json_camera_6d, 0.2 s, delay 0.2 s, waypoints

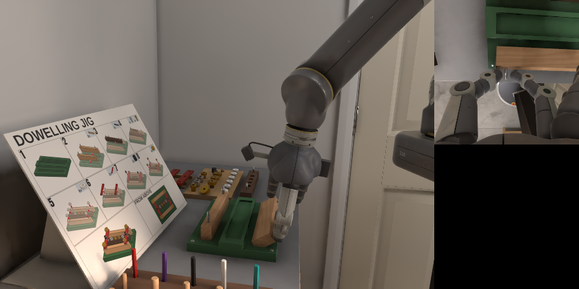R 127 162 735, -14 95 29, 21 -25 94, 14, tips 0 -20 176, 30 125 157, 0 17 178, -30 125 157. Base. Camera 1243, 2 -97 -23
{"arm": {"position": [0.127, 0.162, 0.735], "rotation": [-0.967, -0.197, 0.164, 0.212, -0.253, 0.944], "gripper": 0.014, "thumb": [0.000, -0.020, 0.176], "index": [0.030, 0.125, 0.157], "middle": [0.000, 0.017, 0.178], "ring": [-0.030, 0.125, 0.157]}, "base": [0.000, 0.000, 0.000]}

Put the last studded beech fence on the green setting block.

{"arm": {"position": [0.127, 0.162, 0.735], "rotation": [-0.968, -0.195, 0.157, 0.204, -0.253, 0.946], "gripper": 0.004, "thumb": [0.000, -0.015, 0.176], "index": [0.030, 0.125, 0.157], "middle": [0.000, 0.012, 0.178], "ring": [-0.030, 0.125, 0.157]}, "base": [0.000, 0.000, 0.000]}
